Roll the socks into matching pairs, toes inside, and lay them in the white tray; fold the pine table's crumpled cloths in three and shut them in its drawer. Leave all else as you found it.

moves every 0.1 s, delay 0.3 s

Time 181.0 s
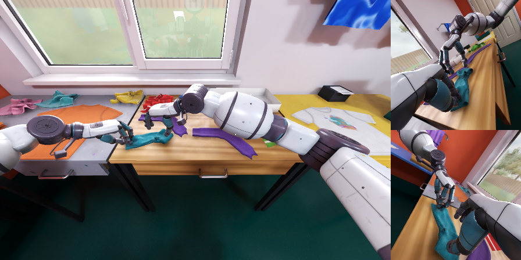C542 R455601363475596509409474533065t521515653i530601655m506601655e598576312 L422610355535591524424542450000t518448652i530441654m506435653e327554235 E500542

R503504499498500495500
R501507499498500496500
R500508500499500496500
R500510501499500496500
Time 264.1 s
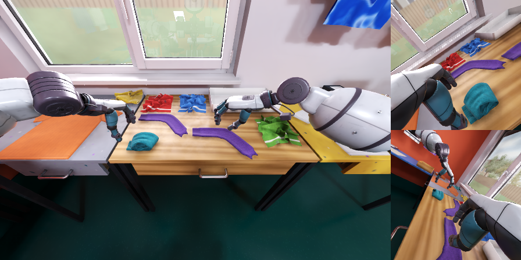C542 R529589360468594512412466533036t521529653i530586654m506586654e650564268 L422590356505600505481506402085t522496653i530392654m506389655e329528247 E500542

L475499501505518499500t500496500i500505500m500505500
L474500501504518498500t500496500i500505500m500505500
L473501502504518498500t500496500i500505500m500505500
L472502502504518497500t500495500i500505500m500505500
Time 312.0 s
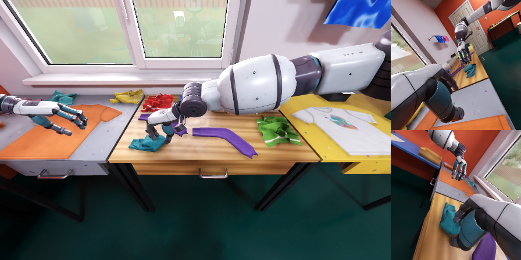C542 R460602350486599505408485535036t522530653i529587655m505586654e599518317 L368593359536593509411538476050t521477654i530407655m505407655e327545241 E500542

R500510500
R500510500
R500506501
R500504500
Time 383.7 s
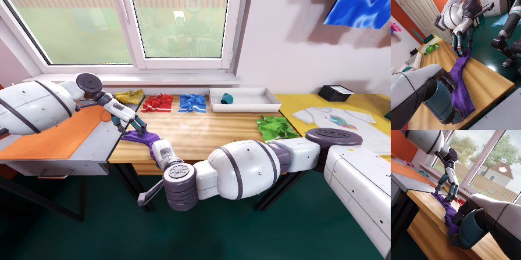C542 R463612333481587545466451580024t522533653i530577655m506577655e597576312 L421609369501600500401501515060t521482653i530402654m505402655e345557278 E500542

R502501497503500501500t499505500i500494500m500495500
R502501495507500503500t500505500i500493499m500495500 Li501500500m501500500
R503502495510500504500t500506500i500491499m500495500e504510495
R503502495511500505500t500506500m500495500e504510494
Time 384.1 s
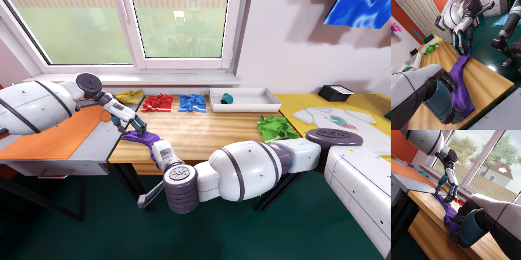C542 R463612332480586546466450579011t521539653i530570656m506570655e597577312 L421609369501600500401501515060t521482653i530401655m505401654e345557278 E500542

R502502497509500504500t500506500m500494500
R501502498506500502500t500507499i499497499m500494499
R501502500503500501500t500508499
Rt500506498i499494498m500497498 Lt500500499m499500500
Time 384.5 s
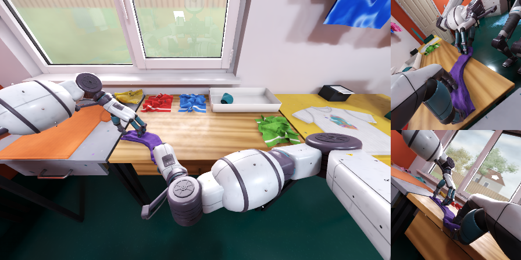C542 R464611330475578557469438572001t521544654i530565656m506565655e599581309 L421609369501600500401501515060t521482653i530402655m506402654e345557278 E500542

Rt501510497i500490497m500495498 Li499500499
Rt501515495i499486495m501493497
Rt502518494i499485494m501492496 Li499500500
hold
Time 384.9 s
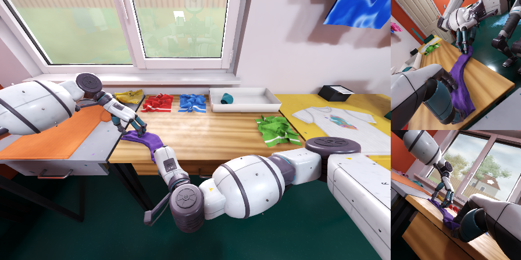C542 R464611330474575560470434569000t521546654i530566656m506564656e599582309 L421609369501600500401501515060t521482653i530402655m506402654e345557278 E500542

Lm500499500
Lt501500501
hold
R500501501499500499500
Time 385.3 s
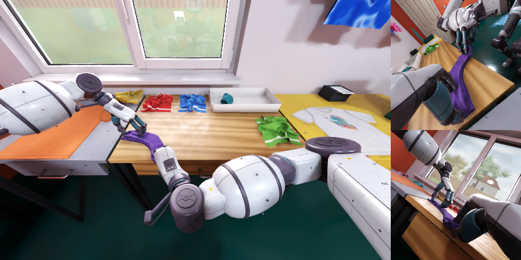C542 R464611330474575561470434569000t521547654i530566656m506563655e599582309 L421609369501600500401501515061t521482653i529402655m505402654e345557278 E500542

R500499501497500499500 Lm501500501
R499496501495500498500 L500502500
R499493502492500497500 L500502500499500501500
R498491503490499496500i499485495 L500501500i501500500
R498490504489499495500e496479510
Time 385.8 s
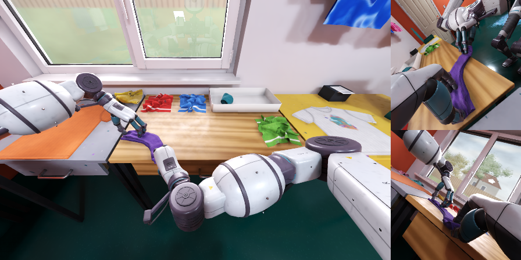C542 R464611330475578558469437571000t521547654i530566656m506563655e599581309 L421609369501600500401501515060t521482653i529402655m506402655e345557278 E500542

R498489504488499494500e495477511 L500500500
R497490504488500494500e494478511 L500499500
R497491505488500495500 L500498500
R497491505487499495500 L500498500m499500500
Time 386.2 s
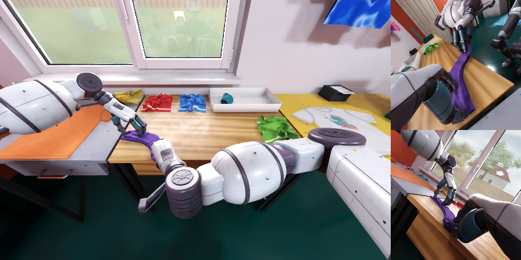C542 R464607331481587545464451580000t521547654i530565656m506562655e597573313 L421609369500600500401500515060t522482653i530402655m506402655e346556278 E500542

R497492506486499494500 L500496500t499500500i499500500
R496492507486499493500 L499495500500500499500
R494493509486499493500e489481509 L499493501
R493494510486499493500e488479510 L498493500499499498500
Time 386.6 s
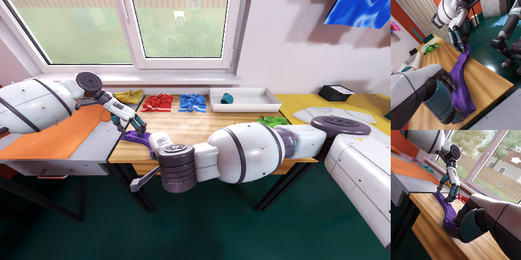C542 R463604332488595528461470587000t521547654i530565656m506562655e595566316 L421608369500600500401500515060t522482653i530402655m506402655e346556278 E500542

R493494511486499493500 L498491500499498498500
R494495512485500493500 L497491500500498497500
R493496512485500494500 L497490500500498497500
R493498512486500494500 L497491500500498497500
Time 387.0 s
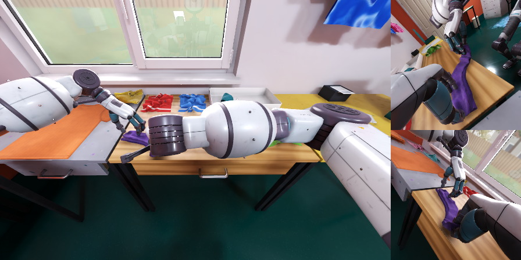C542 R461602335498600507458492590000t521547654i530565656m506562655e590558320 L421605369502600499401502513060t521482653i529402655m505402655e345555278 E500542

R493500513486500494500 L492490500500497496500
R493501514486500493500 L485490500499495495500e492495488
R493503515486500493500 L475490499499493494500
R493504515486500493500 L467489498500491494500
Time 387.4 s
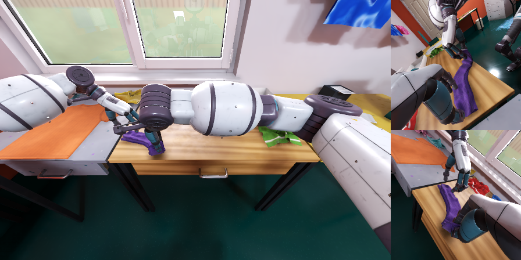C542 R458601339507599486458515589000t521547654i530565656m506562655e582555323 L419600369507600499401507510060t521482653i529402655m505402655e344555275 E500542

R494506513488500494500 L462491497500490493500
R495506510492500496500e485498503 L462492497501491492500
R496507507e494500501 L464494498501492492500
R498507505501500501500e499501500 L466495498501492493500
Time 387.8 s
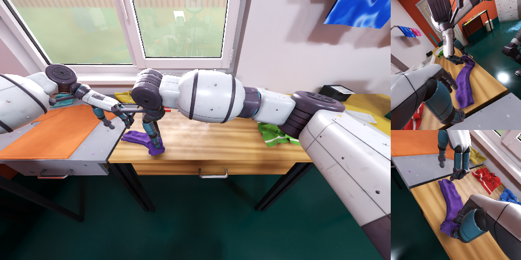C542 R456602344516593466461537584000t521547654i530565656m506562655e573554326 L407596369516599500401516498060t521482653i529402655m505402655e338553267 E500542

R499507503504500502500 L470497497501493493500
R500506502507500503500 L473498496501494493500
R499506500508500503500 L477498497501495494500
R500506500507500503500 L483500498501496496500
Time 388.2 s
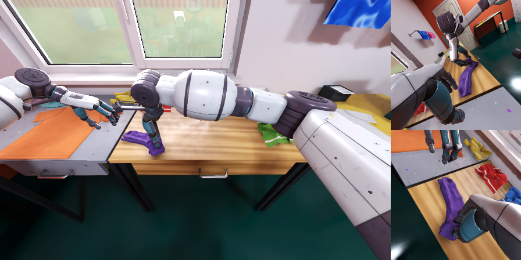C542 R455605347516593466461538584000t521547654i530565656m506562655e572554326 L393594368527596503405527487060t521482653i529402655m505402655e334553258 E500542

R501504499505500503500 L490500499501498498500
L496501500500499499500
R500500500 L499500500
L500500500
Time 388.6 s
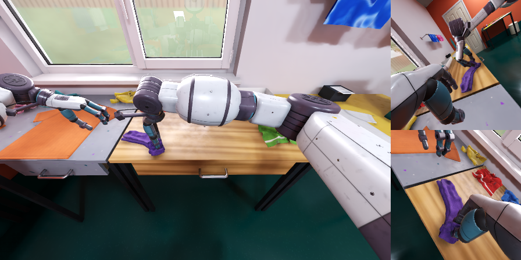C542 R455607347512596475459528587000t521547654i530565656m506562655e575556325 L386593367533594506408534482060t521482653i529402655m505402655e332553253 E500542

hold
hold
hold
R500501500504500502500t502516495i500487496m500496498
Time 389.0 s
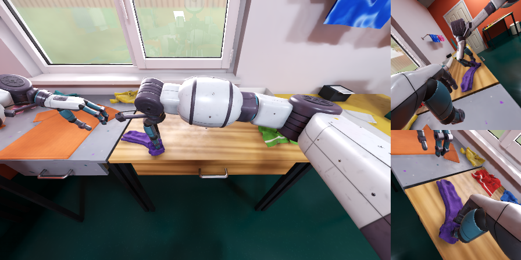C542 R455607347512596475459527587000t521547654i530565656m506562655e575556325 L386593367533594506408534482060t521482653i529402655m505402655e332553253 E500542

R500501501509500504500t501504498i500499499m500507500
R500501501511500505500t500487499i500518501m500522500
R500501501511500505500t500477499i499528499m500528500
R500501501510500505500t500476500i500528498m500519500
R499501501509500504500t500486500i500516498m500513500
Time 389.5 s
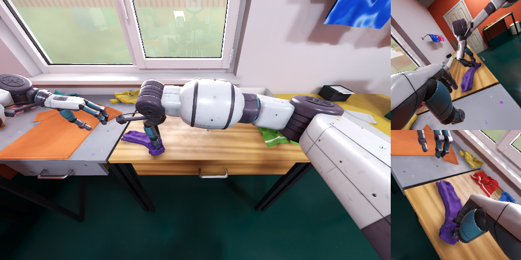C542 R455607348508598483458519589000t521545654i530564655m506565654e578557324 L386593367533594506408534482060t521482653i529402655m505402655e332553253 E500542

R499501502508500504500m500506500e507502498
R499501503507500504500 Le499495500
R499500503507500503500
R499500503506500503500t500501500i500499500
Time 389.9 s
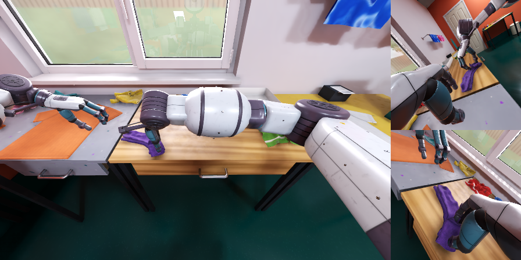C542 R454608349502600497457503590049t521523653i530593654m506591655e582559323 L386593367533594506408534482060t521482653i529402655m505402655e332553253 E500542

R498499503506500503500
R498500503505500503500
R499500503505500502500
R499500503505500502500
